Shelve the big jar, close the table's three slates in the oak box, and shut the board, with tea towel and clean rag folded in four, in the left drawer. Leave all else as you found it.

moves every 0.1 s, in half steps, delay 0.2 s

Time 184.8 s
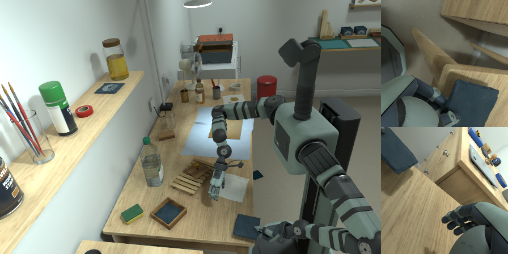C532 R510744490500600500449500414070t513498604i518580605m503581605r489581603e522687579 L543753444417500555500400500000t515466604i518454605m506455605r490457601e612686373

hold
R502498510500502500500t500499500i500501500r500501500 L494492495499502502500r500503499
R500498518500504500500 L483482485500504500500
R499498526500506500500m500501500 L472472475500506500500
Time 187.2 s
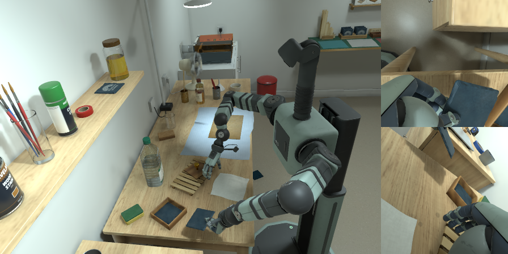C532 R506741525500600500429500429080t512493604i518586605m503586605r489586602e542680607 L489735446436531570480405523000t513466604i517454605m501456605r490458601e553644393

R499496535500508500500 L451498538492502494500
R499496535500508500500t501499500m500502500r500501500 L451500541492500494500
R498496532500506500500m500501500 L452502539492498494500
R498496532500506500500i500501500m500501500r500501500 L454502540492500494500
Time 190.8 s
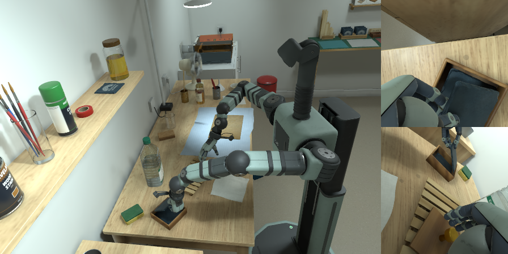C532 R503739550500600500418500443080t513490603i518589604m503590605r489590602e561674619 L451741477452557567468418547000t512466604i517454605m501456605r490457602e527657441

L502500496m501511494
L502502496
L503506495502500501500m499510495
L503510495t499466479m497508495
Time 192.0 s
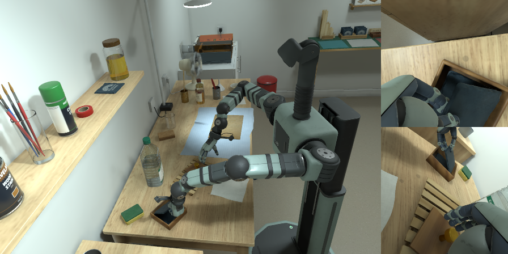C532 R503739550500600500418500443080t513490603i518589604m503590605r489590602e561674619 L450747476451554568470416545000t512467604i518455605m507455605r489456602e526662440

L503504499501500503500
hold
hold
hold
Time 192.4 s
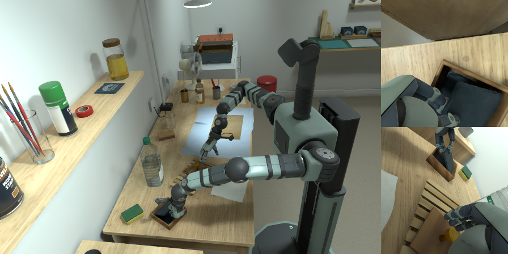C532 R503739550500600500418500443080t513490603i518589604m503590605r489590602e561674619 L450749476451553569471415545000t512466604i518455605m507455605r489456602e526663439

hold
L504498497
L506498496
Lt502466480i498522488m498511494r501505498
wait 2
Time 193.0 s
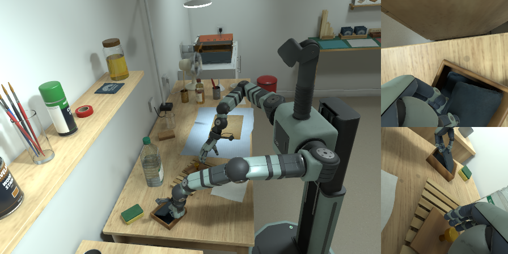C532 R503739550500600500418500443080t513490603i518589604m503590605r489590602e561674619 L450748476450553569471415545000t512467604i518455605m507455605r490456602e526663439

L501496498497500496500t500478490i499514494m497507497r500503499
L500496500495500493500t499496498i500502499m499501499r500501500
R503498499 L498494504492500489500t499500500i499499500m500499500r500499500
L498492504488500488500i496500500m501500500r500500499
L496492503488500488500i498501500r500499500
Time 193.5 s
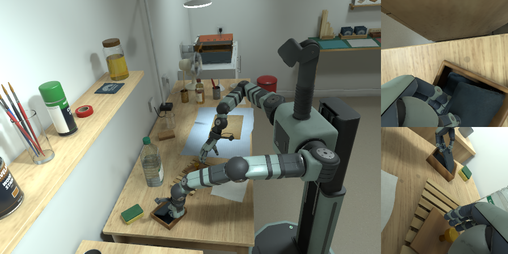C532 R503739550500600500418500443080t513490603i518589604m503590605r489590602e561674619 L450748476453557567468418547001t513468604i521455605m506455605r489456602e526664443

L497492505488498488500t500499499i499501499m500500499r500499500
L500492504492498489500t500502499i499497499m500496499r500496500
L501492503495500493500t500506499i499493499m500492499r500492500
L505496498t500511500i499488499m498488500r500489500
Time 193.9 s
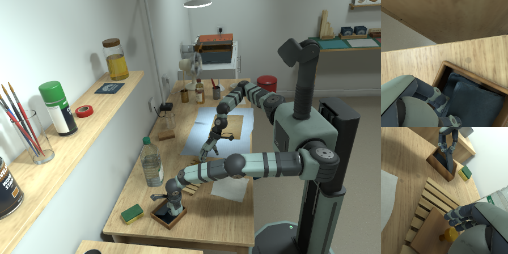C532 R503739550500600500418500443080t513490603i518589604m503590605r489590602e562674619 L449747477458567562460426554003t512469604i518453606m507454605r489455602e526670452

L509500495498500499500t500508501i499489499m498492501r500491500
L511504490i499492499m497496500
L514506489t500501500i500497500r500498500
L514504489i500502501r500499500
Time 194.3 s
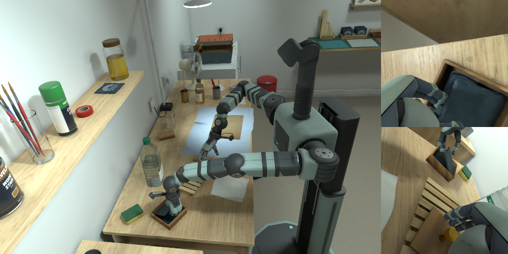C532 R503739550500600500418500443080t513490603i518589604m503590605r489590602e561674619 L449747477460569560458428555023t512478604i517441604m506443605r489444602e526670453

L514504489i501504501m499501500
L517504488
L517502488
L515498487
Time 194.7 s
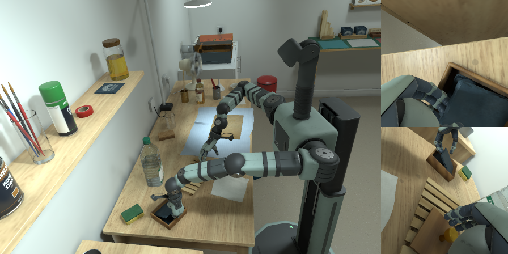C532 R503739550500600500418500443080t513490603i518589604m503590605r489590602e561674619 L452749475460569560458428555023t512478604i518442605m504443605r489443602e526667450

L517498488
L515498487
L514498489
L513498491
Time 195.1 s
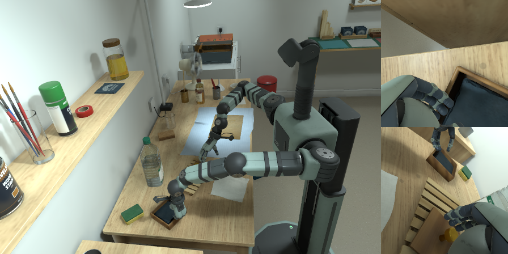C532 R503739550500600500418500443080t513490603i518589604m503590605r489590602e561674619 L454749473460569560458428555022t512478604i518443605m503444605r489443602e526663446

L510498494
L507498495
hold
hold
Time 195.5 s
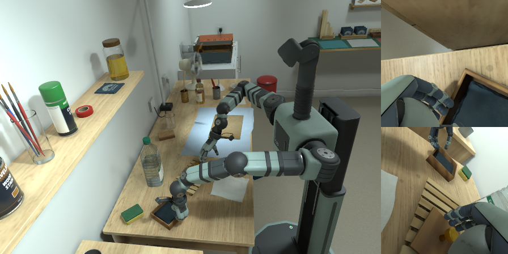C532 R503739550500600500418500443080t513490603i518589604m503590605r489590602e562674619 L456749471460569560458428555022t512478604i518443605m503444605r489443602e526661444

hold
R504498497500498500500 L513484491
R504498495500496500500 L524468483m500499500
R505498494500494500500 L529456476497504501500
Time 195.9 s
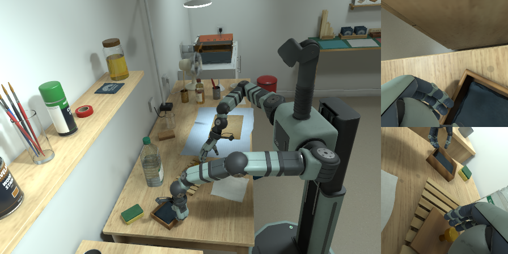C532 R503739550500600500418500443080t513490603i518589604m503590605r489590602e562674619 L457748470460569560458428555022t512478604i518443605m503444605r489443602e526659443

R503498493500492500500 L534454476496510500500t500501500i500499500m500498500r500499500
R503498493500490500500 L528468483490518502500m500499500
R505498494500490500500 L521486492484526501500t500502500i500498500m500498500r500498500
R503498495500492500500 L516494499481530502500
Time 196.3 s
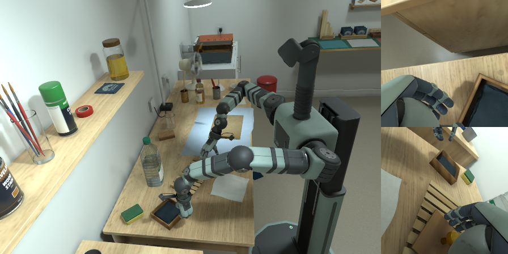C532 R504739549500600500422500438080t513490603i518589604m503590605r489590602e561674619 L463740466464571560463430561024t512479604i518443605m503442605r489442602e529648438

R503498495500492500500 L515494501481530502500t500502500i500498500m500498500r500498500
R505498494500492500500 L516494499480530504500
R506498492500490500500 L519496498482532505500t500502500i500498500m500498500r500498500
R506498492500490500500 L518494500483532503500
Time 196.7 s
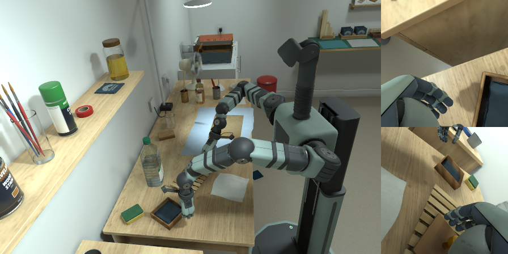C532 R504739548501600500426501433080t513490603i518589604m503590605r489590602e561674619 L467739466476579556480440577027t512481604i518441605m503440605r489440602e530644445

R503498493499492502500 L516494499481530502500t500502500i500498500r500498500
R503500493499492502500 L516494499480530504500t500502500m500499500
R505500494500492500500 L517494502480530504500i500498500m500498500r500498500
R505498494500490500500 L518494500481530502500t500502500i500498500m500498500
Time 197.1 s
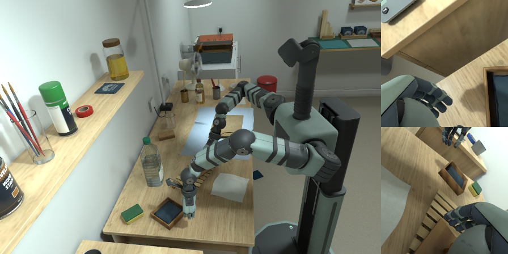C532 R505739547500600500430500428080t513490603i518589604m503590605r489590602e561674619 L470738466486586549501451587031t512482604i518439605m503439605r489438602e532640451

R505498494502490501500 L516494499483530503500
R505498494502492501500 L516496499483530503500t501503500i500498500m500498500r500498500
R506498492500492500500 L518496500481530502500e507494519
R505498494500490500500 L518496500481530502500t500503500i500498500m500498500r500498500e504496511
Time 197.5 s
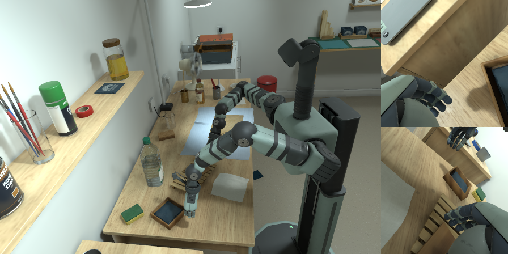C532 R505739545500600500435500424080t513490603i518589604m503590605r489590602e560674618 L474738466494592539523464590035t512484604i518437605m503437605r489436602e535637457

R505500494500490500500 L518494500482530505500e505494509
R503500493500492500500 L517494502482532505500t500502500i500498500m500498500r500498500e506494510
R503498493500492500500 L518494500481532502500e505496509
R503496493500490500500 L520496501481530502500t500502500i500498500m500498500r500497500e503498508
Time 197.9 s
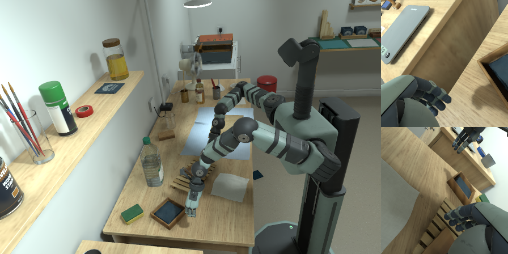C532 R506739544500600500441500419080t513490603i518589604m503590605r489590602e559674618 L477737466499597526545477586040t512487604i518435605m503435605r489434602e536635459

R505498494500490500500 L520496501483530503500r500498500e503498508
R506498492500492500500 L517496502483530503500t500502500i499498500m500498500r500498500e502498505
R506498492500492500500e493508497 L517496502480530504500e501500503
R503498493500492500500 L520496501480530504500t500502500i500497500m500498500r500498500e501500503
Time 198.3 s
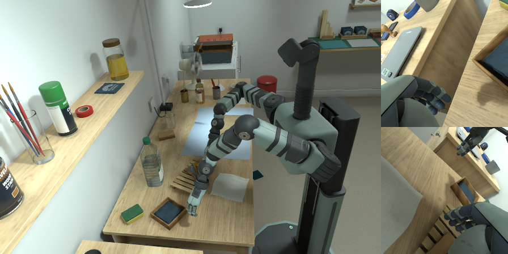C532 R507739543500600500447500415080t513490603i518589604m503590605r489590602e558675617 L481736466502599512564490576043t512489604i518433605m503433605r489432602e537633460

R503500493500490500500 L520498501483530503500i500499500r500499500e501498498
R503498493500490500500 L520498501490532502500t500503500i500498500m500498500r500498500e498496481
R505498494502492501500 L520500501497536501500t500501500e497494465
R505498494502492501500 L519500502500536500500t500502500i500498500m500498500r500498500e499490464
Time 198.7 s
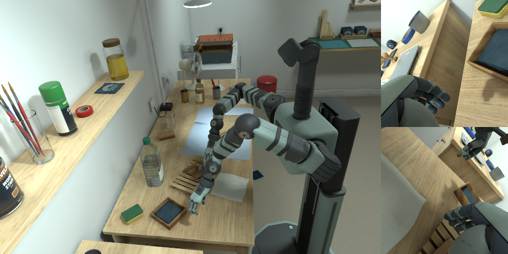C532 R507739542500600500453500412080t513490603i518589604m503590605r489590602e557676617 L485736466501600499580500559047t512491604i518431605m503431605r489430602e537632459

R506498492500492500500 L519500502500536500500e502488472
R505498494500490500500 L518500504502536501500t500502500i500498500m500498500r500498500e505486476
R504500495500490500500 L519500502502536501500i500499500m500499500
R503500493500492500500 L520500501501534498500t500502500i500498500m500498500r500498500
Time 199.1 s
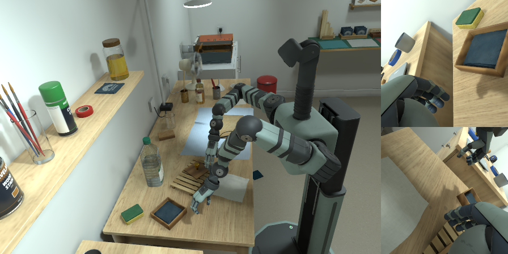C532 R508739541500600500459500409080t513490603i518589604m503590605r489590602e556676616 L488736467500600499594500535051t512492604i517429605m503429605r489429602e538629452

R504498491500492500500 L519500502501534498500i500499500m500499500
R505498494500490500500 L519502502502536501500t500502500i500498500m500498500r500498500
R505498494500490500500 L519502502502536501500i500499500r500499500
R503498493500492500500 L519500502500536500500t500502500i500498500m500498500r500498500
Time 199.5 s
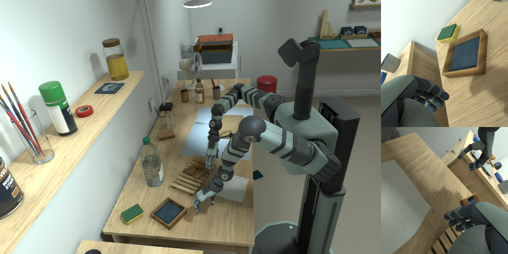C532 R508739540500600500465500406080t513490603i518589604m503590605r489590602e554676616 L492737467500600499600500509054t512494604i518427605m503427605r489427602e539627446

R503498493500492500500 L519500502500536500500t500501500i500499500m500499500r500499500
R505498494500492500500 L519500502500536500500t500502500i500498500m500498500r500498500
R505498494500490500500 L517500502500536500500i500499500m500499500r500499500
R505498494500490500500 L519500502501536498500t500502500i500498500m500498500r500498500
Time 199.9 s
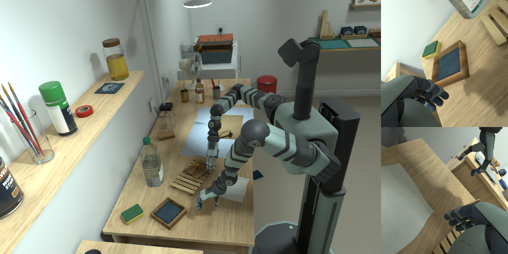C532 R509739538500600500471500404080t513490603i518589604m503590605r489590602e553676615 L496737468500600499598500482057t512495604i518426605m503426605r489425602e540626438

R505498494500492500500 L519502502501536498500i500499500r500499500
R505498494502492501500 L519500502502538501500t500502500i500498500m500498500r500498500
R503500493502490501500 L519500502502538501500i500499500r500499500
R503500493500490500500 L521502503500536500500t500502500i500498500m500498500r501498500
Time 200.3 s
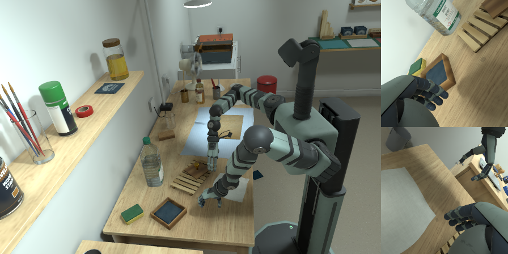C532 R509739537500600500478500402080t513490603i518589604m503590605r489590602e551676614 L499737469500600500590500456060t512497604i518424605m503424605r489423602e541627430

R505498494500492500500 L519502502500536500500i500499500m500499500
R505498494500492500500 L519500502500536500500t500502500i500498500m500498500r500498500
R505498494500492500500 L519500502500536500500i500499500m500499500r500499500
R505498494500490500500 L519500502500536500500t500502500i500498500m500498500r500498500
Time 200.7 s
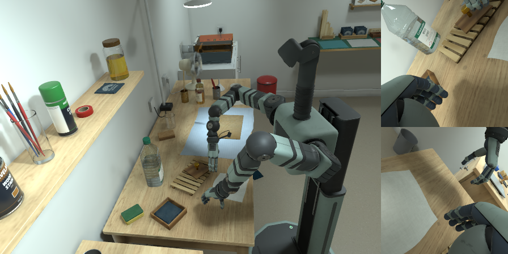C532 R510739536500600500485500401080t513490603i518589604m503590605r489590602e550677613 L503737470500600499574500433064t512499604i518423605m503422605r490422602e541628424

R504498491500490500500 L519500502500536500500r500499500
R503500493500492500500 L519502502500536500500t500502500i500498500m500498500r500498500
R505500494499492502500 L519502502501534498500r500499500
R504498495500492500500 L515500501503528499500r500499500
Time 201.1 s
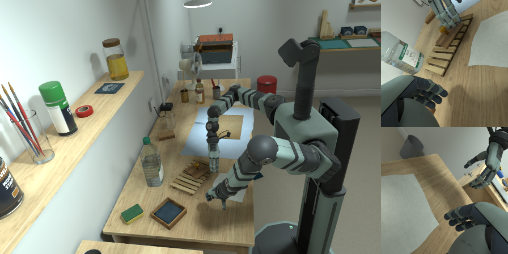C532 R510739535500600500492500400080t513490603i518589604m503590605r489590602e548677612 L507738471499600499553500415068t512501604i518421605m503420605r490420602e541629422

R504498495 L512498499502520501500i500499500r500499500
R504498497500498500500 L507500499500510500500
hold
hold
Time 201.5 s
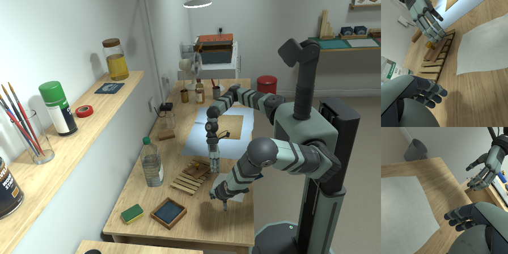C532 R511739534500600500495500400080t513490603i518589604m503590605r489590602e547677611 L509738471500600500539500408070t512502604i518419605m503420605r490419602e541630421

L503498499
hold
B497497500
B492492500
B486485499
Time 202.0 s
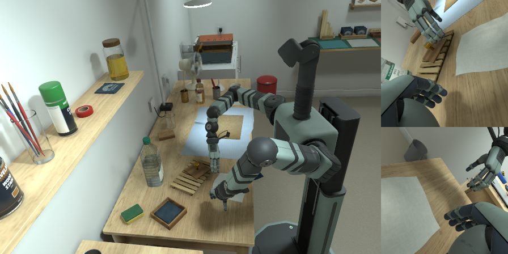C532 R511739534500600500496500400080t513490603i518589604m503590605r489590602e548677612 L509738471500600500539500408070t512502604i518419605m503420605r490419602e541630422

B481479499
B476474499
B471469498
B466464498
